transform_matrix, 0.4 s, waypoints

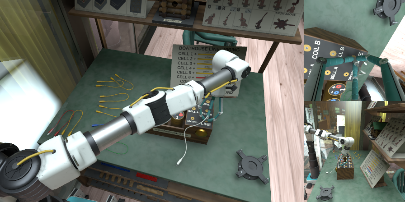R 488 -688 177, -30 6 -95, -93 20 31, 9, tips 0 -9 197, 10 7 200, -10 8 200. Base. Camera -80 -557 992, 60 14 -78, 19 -98 -3
matrix: -0.205 -0.930 -0.304 0.488 -0.979 0.197 0.056 -0.688 0.008 0.309 -0.951 0.177; gripper: 0.009; thumb: 0.000 -0.009 0.197; index: 0.010 0.007 0.200; middle: -0.010 0.008 0.200
base: 0.000 0.000 0.000

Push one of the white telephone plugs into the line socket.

matrix: -0.208 -0.952 -0.224 0.485 -0.978 0.206 0.035 -0.688 0.012 0.227 -0.974 0.180; gripper: 0.012; thumb: 0.000 -0.012 0.197; index: 0.011 0.008 0.199; middle: -0.011 0.008 0.199
